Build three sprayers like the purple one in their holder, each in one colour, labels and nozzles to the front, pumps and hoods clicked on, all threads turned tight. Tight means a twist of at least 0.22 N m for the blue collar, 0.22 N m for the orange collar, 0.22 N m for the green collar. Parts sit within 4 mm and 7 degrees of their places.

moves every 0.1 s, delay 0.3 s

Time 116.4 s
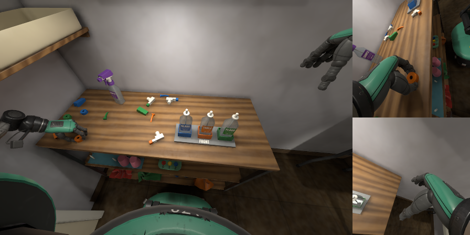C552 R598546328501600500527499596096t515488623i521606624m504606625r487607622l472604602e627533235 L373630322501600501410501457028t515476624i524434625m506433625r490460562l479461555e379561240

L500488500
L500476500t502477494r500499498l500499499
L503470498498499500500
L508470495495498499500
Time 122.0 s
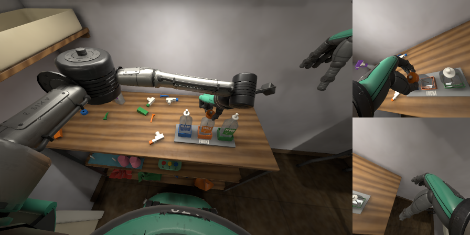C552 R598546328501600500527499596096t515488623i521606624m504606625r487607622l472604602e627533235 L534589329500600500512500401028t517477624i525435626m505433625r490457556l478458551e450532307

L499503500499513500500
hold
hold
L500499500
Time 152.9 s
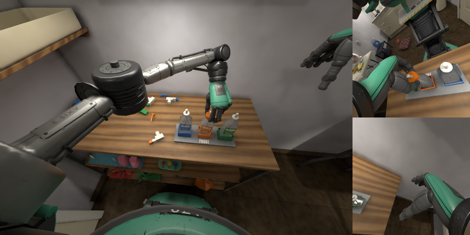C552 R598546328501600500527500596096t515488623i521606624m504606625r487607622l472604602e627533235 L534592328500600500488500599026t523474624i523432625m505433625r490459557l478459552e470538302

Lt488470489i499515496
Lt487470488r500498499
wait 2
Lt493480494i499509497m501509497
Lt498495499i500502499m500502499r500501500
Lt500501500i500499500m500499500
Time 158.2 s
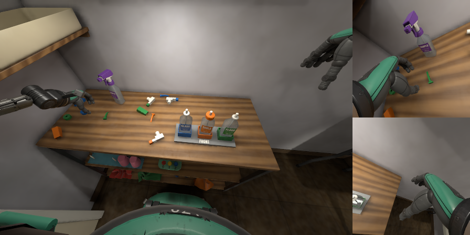C552 R598545328501600500527499596096t515488623i521606624m504606625r487607622l472604602e627533235 L381608357499599511531511405048t515485624i524422625m506421625r490460566l478461559e374534252

L469520517496474499500
L481516512497479499500
L490514506498483499500
L497508503499490500500
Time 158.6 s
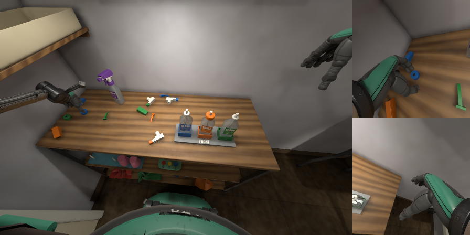C552 R598545328501600500527499596096t515488623i521606624m504606625r487607622l472604602e628533235 L361619366499600503570503429048t515485624i524421625m506421625r490460566l478461559e381540269

L500502502
hold
hold
hold
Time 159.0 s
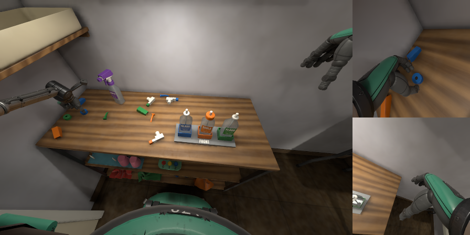C552 R598545328501600500527499596096t515488623i521606624m504606625r487607622l472604602e627533235 L357624368500600500583500444048t515485624i524422625m506421625r490460566l478461559e386543275

hold
L500500501
L500500502
hold
L501500500
hold
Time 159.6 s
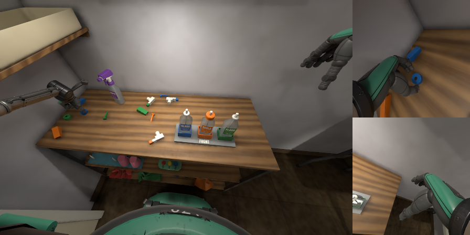C552 R598545328501600500527499596096t515488623i521606624m504606625r487607622l472604602e627533235 L357624368500600500583500444048t515485624i524422625m506421625r490460566l478461559e386543275

hold
L500504500
L500510500
L500514500
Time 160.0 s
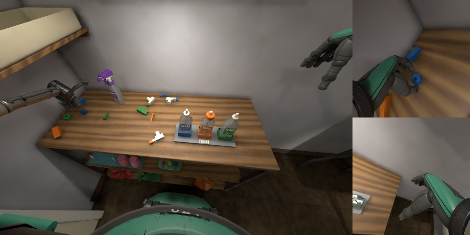C552 R598545328501600500527499596096t515488623i521606624m504606625r487607622l472604602e627533235 L357624369500600500583500444048t515485624i524422625m506421625r490460566l478461559e386543275

L500514500
L500509500
L500504500
hold
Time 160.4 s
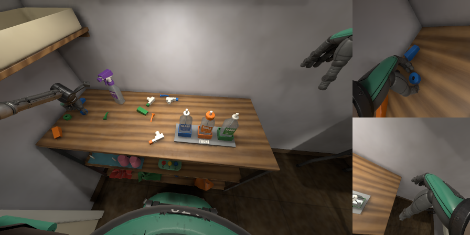C552 R598545328501600500527499596096t515488623i521606624m504606625r487607622l472604602e627533235 L357629369500600500583500444048t515485624i524422625m506421625r490460566l478461559e388546277

Lt500498500i500501500m500501500
Lt500494500i500505500m500505500
hold
Lt500495500i500505500m500505500
Lt500496500i500504500m500505500
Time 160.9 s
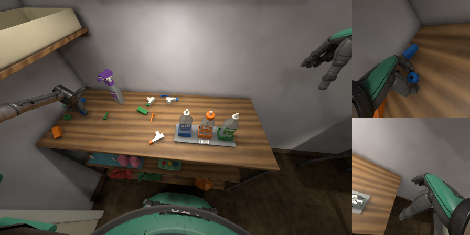C552 R598545328501600500527499596096t515488623i521606624m504606625r487607622l472604602e627533235 L357630369500600500583500444047t515484624i524422625m506422625r490460566l478461559e388546277

Lt500496500i500504500m500505500
Lt500496500i500504500m500505500
Lt500495500i500504500m500505500
Lt499500500i500504500m500499500
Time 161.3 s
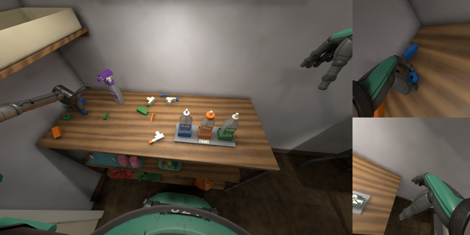C552 R598545328501600500527499596096t515488623i521606624m504606625r487607622l472604602e627533235 L357630369500600500583500444034t515478625i524428625m506429625r490460566l478461559e388546277

Lt500497499i499500500m500501499
Lt500488497i499503499m500505498r500500498l501500499
Lt502481495i499506498m500509497r500500497l501500497
Li499508498
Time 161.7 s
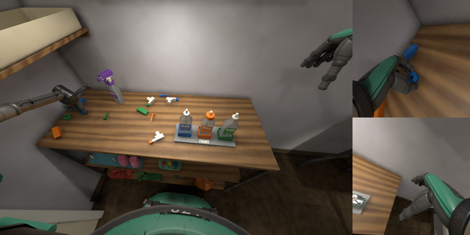C552 R598545328501600500527499596096t515488623i521606624m504606625r487607622l472604602e627533235 L357630369500600500583500444031t515477625i524432625m506430626r490460566l478461559e388546277

Lt501484496r500500497
Lr500500497l501499498
Ll501499498
Lr500500497l500499498
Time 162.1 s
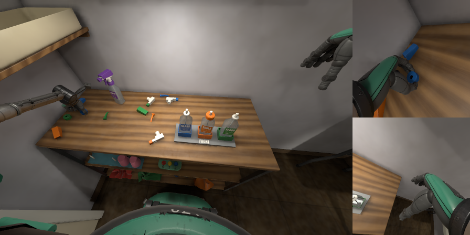C552 R598545328501600500527499596096t515488623i521606624m504606625r487607622l472604602e627533235 L357630369500600500583500444029t515475624i523431625m506431625r490460563l479461556e388546277

hold
L500491500r500500497l500500498
L501478499
L504471498501504500500r499499498l500499498
L510472496503509500500
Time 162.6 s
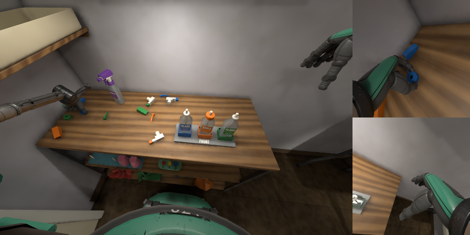C552 R598545328501600500527499596096t515488623i521606624m504606625r487607622l472604602e627533235 L357630369500600500583500444029t515475624i523431625m506431625r491460560l479460554e388546277

L526475491505511499500
L544475486507512498500t501483495i499508498m499509497r500499499l500499499
L558477482508511498500t501480495i499510498m499511497
L564480479508509498500t502478493i499511497m499512496r500499499
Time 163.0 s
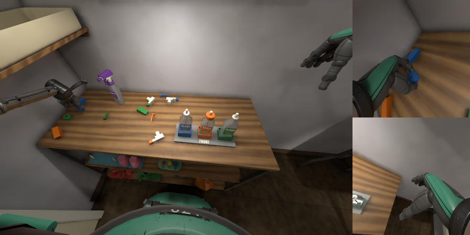C552 R598545328501600500527499596096t515488623i521606624m504606625r487607622l472604602e627533235 L358620368500600502580501439029t515475624i523431625m506431625r490459557l479459552e383542272

L567482478507508497500r500499499
L567483478506507497500r500498499
L566484478505506498500
L566484479504506498500
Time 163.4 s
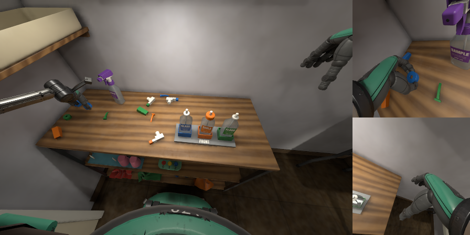C552 R598545328501600500527500596096t515488623i521606624m504606625r487607622l472604602e627533235 L383610361503599514569509428028t516475624i524432625m505431625r490458556l478458551e376536257

L567483479502506498500e502499507
L567483479501506498500e504499513
L567481480501506498500
L567482480500506499500
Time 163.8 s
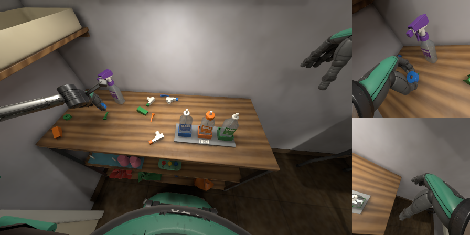C552 R598545328501600500527500596096t515488623i521606624m504606625r487607622l472604602e627533235 L410602352506597522563513423028t516474624i524432625m505431625r490457556l478458551e375535256

L566481481500506500500
L566481482499507500500
L566480483498507500500e527503543
L567479484497507501500
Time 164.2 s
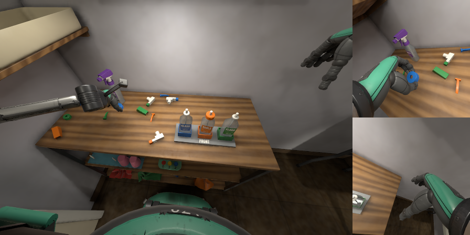C552 R598545328501600500527499596096t515488623i521606624m504606625r487607622l472604602e627533235 L437595344509597522556513418028t516474624i524432625m505431625r490457556l478458551e379536265

L567479485496508502500t501478494
L567479486496508503500e547501548
L567479487495508504500e554496546
L568479489494509504500e559492541
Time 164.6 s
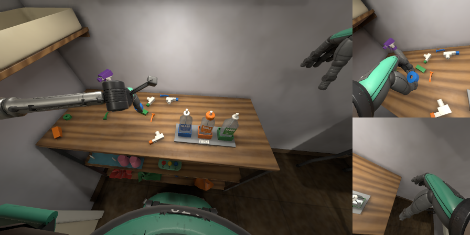C552 R598545328501600500527499596096t515488623i521606624m504606625r487607622l472604602e627533235 L461588338511597520549512414028t516474624i524432625m505431625r490457556l478458551e387538279

L565482492493510505500e561492534
L561486495493510505500e559488526
L547494497493509505500e546484517
L531501500495508504500e529486508
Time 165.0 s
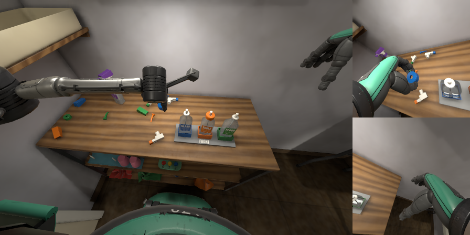C552 R598546328501600500527499596096t515488623i521606624m504606625r487607622l472604602e627533235 L492579332507599510536507407028t515475624i524432625m505431625r490457556l478458551e415536301

L514505501497505502500
L504503500
hold
hold
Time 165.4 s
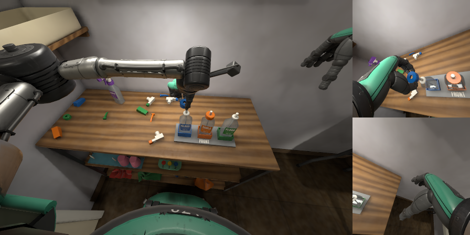C552 R598546328501600500527500596096t515488623i521606624m504606625r487607622l472604602e627533235 L508576331501600502526501403028t515475624i524432625m505431625r490457556l478458551e428531305

L500507500500500500500
L500514500
L500519500
L500518500
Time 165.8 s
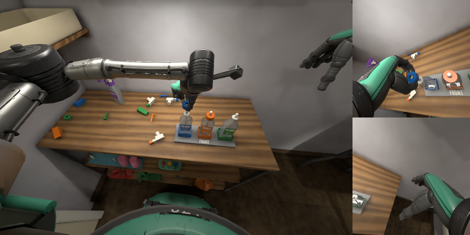C552 R598546328501600500527500596096t515488623i521606624m504606625r487607622l472604602e627533235 L509578331500600501524501403028t515475624i524432625m505431625r490457556l478458551e430532306

L500515500
L500510499500501500500
L500507499500507500500
L500506500500513500500
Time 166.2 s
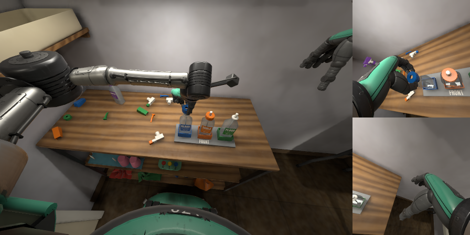C552 R598546328501600500527499596096t515488623i521606624m504606625r487607622l472604602e627533235 L509585331500600501524500403028t515475624i524432625m505431625r490457556l478458551e430535306

L499505500500517500500e484496497
L499504500500520500500
L499504500500527500500
L499504500500534500500
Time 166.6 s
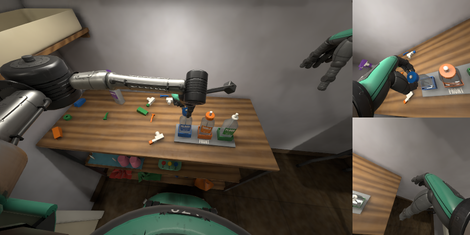C552 R598546328501600500527499596096t515488623i521606624m504606625r487607622l472604602e627533235 L509588331500600500515500401028t515475624i524432625m505431625r490457556l478458551e427536305

L499504500500541500500t500478493m501511496e467497487
L499501500500543499500e469495486
L499500500500530499500
hold
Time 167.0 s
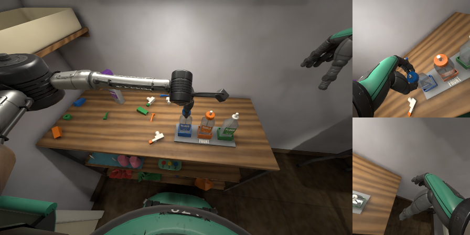C552 R598545328500600500527499596096t515488623i521606624m504606625r487607622l472604602e627533235 L509589331499600501472500404028t516475624i524432625m505432625r490457556l478458551e415534301

hold
hold
hold
hold
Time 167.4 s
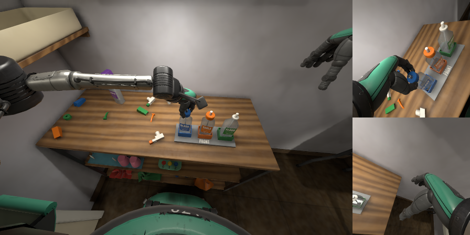C552 R598545328501600500527499596096t515488623i521606624m504606625r487607622l472604602e628533235 L509589331500600501441501419028t515475624i524432625m507432625r490457556l478458551e410533298

hold
L499501499
hold
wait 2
L500500500500507500500
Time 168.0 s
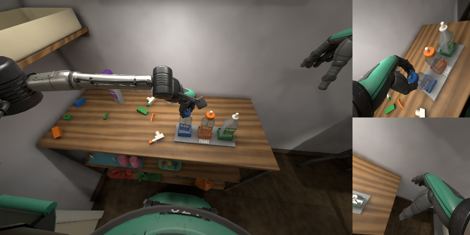C552 R598545328501600500527499596096t515488623i521606624m504606625r487607622l472604602e627533235 L509590331500600501442501419028t515475624i524432625m507431625r490457556l478458551e410534298

L500500500500516500500
L500500500500528500500
L500500500500538500500e493491496
L500500501500543500500
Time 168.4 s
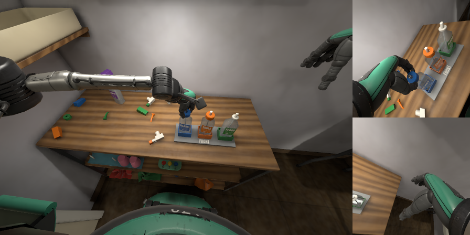C552 R598546328501600500527499596096t515488623i521606624m504606625r487607622l472604602e627533235 L509590331500600501437501423028t515475624i524432625m507432625r490457556l478458551e409533298

L500500501500544500500
L500500500500545500500
L500500500499547500500
L500501500499550500500
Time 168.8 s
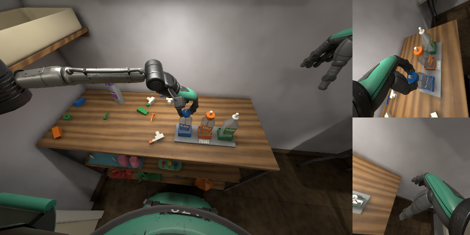C552 R598545328501600500527499596096t515488623i521606624m504606625r487607622l472604602e627533235 L509590331499600501406500465028t515475624i524432625m507432625r490457556l478458551e407532297

L500501500499553499500e535512515
L500500500500555500500
L501500500500555500500
L501500500500555501500e554500513
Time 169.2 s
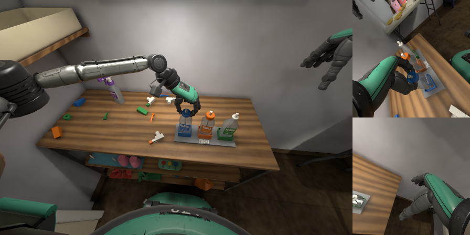C552 R598545328501600500527499596096t515488623i521606624m504606625r487607622l472604602e627533235 L509590331500600501405499531028t515475624i524432625m507432625r490457556l478458551e417538301

L500500499500555501500e555492510
L500500499500555501500
L500500500500555501500e551492502
L500500500500551501500
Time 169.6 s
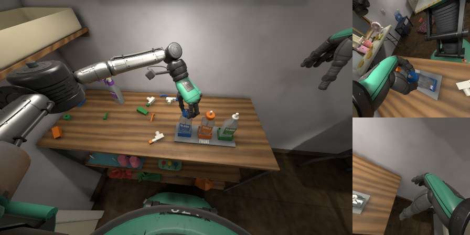C552 R598545328501600500527499596096t515488623i521606624m504606625r487607622l472604602e627533235 L509590331501600501453500588028t515475624i524432625m507431625r490457556l478458551e436538306

L499500500501534502500t502478493
hold
L499500500500503501500
hold
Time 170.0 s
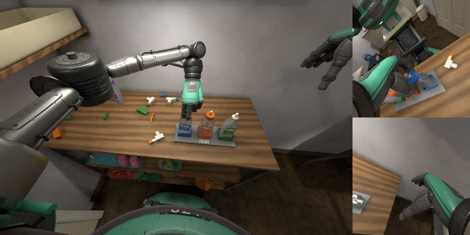C552 R598545328501600500527499596096t515488623i521606624m504606625r487607622l472604602e627533235 L509590331502600499523500597028t515475624i524432625m507431625r490457556l478458551e452535307

hold
Lt501483496i499508498m499508497
Lt500494499i500503499m500503499
Lt500501500i500499500m500499500
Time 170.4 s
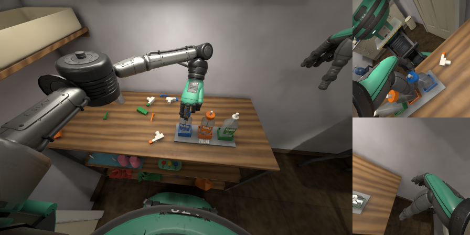C552 R598545328501600500527499596096t515488623i521606624m504606625r487607622l472604602e627533235 L509590331501600499528500596028t516475624i524432625m507432625r490457556l478458551e453535307

Lt500501500i500499500
Lt500502500i500498500m500498500
Lt500502500i500498500m500498500
Lt500503500i500496500m500496500
Lt500503500
Lr500502504l501502502
Lt499501500r500501503l500501503
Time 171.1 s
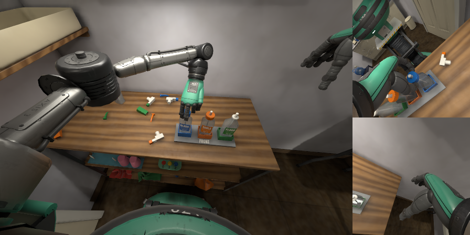C552 R598545328501600500527499596096t515488623i521606624m504606625r487607622l472604602e627533235 L509590331500600500528500596035t516478624i524428625m506428625r490457556l478458551e453535307

L500500499500497500500r500502507l501502506
L500500499501479500500r500501504l500501503
L499500500501460500500i499500500l501502503e469503502
L498500501500449500500r500500502l500501503
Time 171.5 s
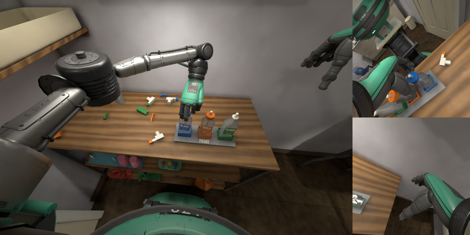C552 R598545328501600500527499596096t515488623i521606624m504606625r487607622l472604602e627533235 L509590330500600500527500596039t515480624i524426625m506426625r490458560l478459554e453535307

L499499500500447500500e451503497
L499499499500447500500r500500502
L500499499500447499500r500500502l500500501e448500491
L500499500500447499500
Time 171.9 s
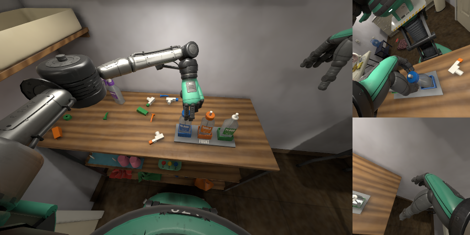C552 R598546328501600500527500596096t515488623i521606624m504606625r487607622l472604602e628533235 L509590331499600501465499594040t515481624i523426625m506426625r490459564l479461558e438537307

L500499500500447499500r500501501e453493485
L499499500500446499500r500501501
L499500499500447499500
L500499499500451499500e475480488
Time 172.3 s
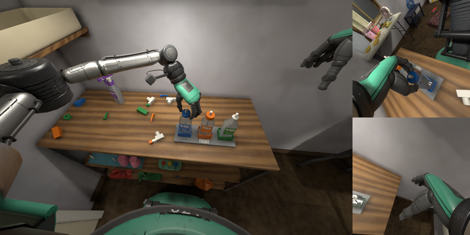C552 R598546328500600500527499596096t515488623i521606624m504606625r487607622l472604602e627533235 L509590331499600501411498546040t515481624i523426625m506426625r490459565l478461559e419536302

L501499499501456499500
L501499499501457499500
L501500499500457499500e498495499
L500499500500455500500
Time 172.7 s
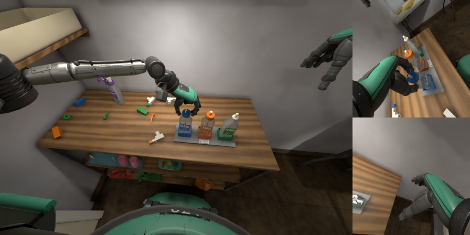C552 R598546328501600500527499596096t515488623i521606624m504606625r487607622l472604602e627533235 L509590331499600501402499478040t515481624i523426625m506426625r490460566l478461559e408529297

L500500501500452500500
L500499501500448500500
L501499501500447500500e535503516
L501499500501447501500
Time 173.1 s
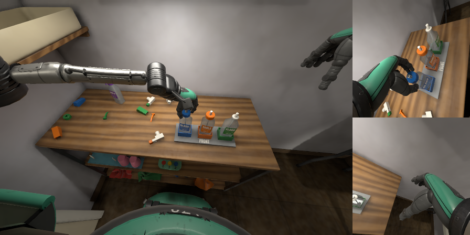C552 R598545328501600500527499596096t515488623i521606624m504606625r487607622l472604602e627533235 L509590330499600501434500425040t515481624i523426625m506426625r490460566l478461559e410528298

L500500501501447501500
L500500500500451501500t500496500i500502500m500503500e545506512
L500500500500469501500t500495500i500504500m500505500
Lt500495500
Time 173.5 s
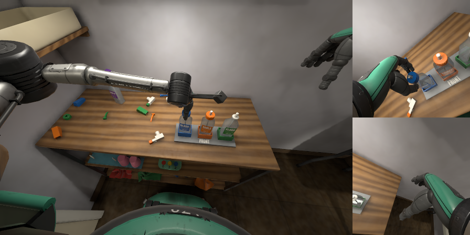C552 R598545328501600500527499596096t515488623i521606624m504606625r487607622l472604602e627533235 L509590331501600501502501400040t515481624i523426625m506426625r490460566l478461559e424530304

Lt500495500i500503500m500505500
Lt500501500i500503500m499500500
Li500504501m500499500
Lt500496499i500499500m500502499
